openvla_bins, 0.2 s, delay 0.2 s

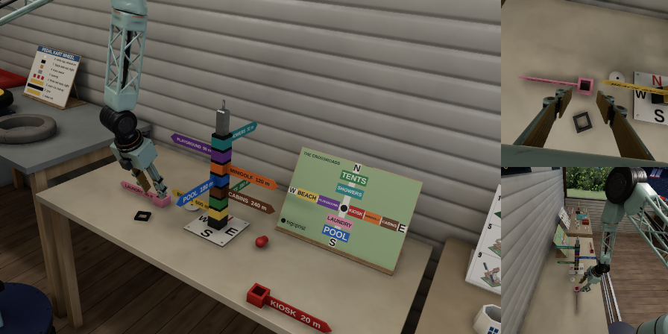R -354 80 1485, 14 66 74, 86 28 -42, 66. Camera 839, 8 -89 -44

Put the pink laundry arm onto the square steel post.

129 139 137 128 128 128 95
